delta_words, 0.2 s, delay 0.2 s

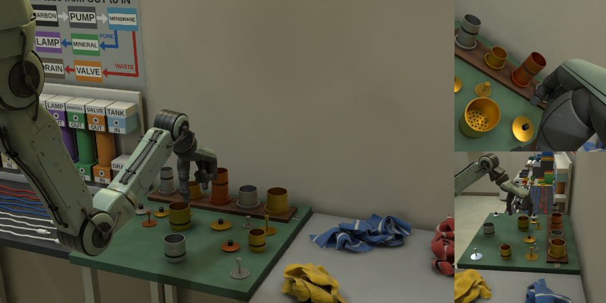R -112 769 1721, 1 100 0, 48 -1 88, 50, tips 19 9 149, 19 103 150, 8 52 89, -13 48 80. Base. Camera 895, -1 36 93, 100 4 0

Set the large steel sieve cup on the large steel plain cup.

R left 32 down 22 near 89 cw 5 close 1t500500500i500500500m500500500r500500500 B500500500
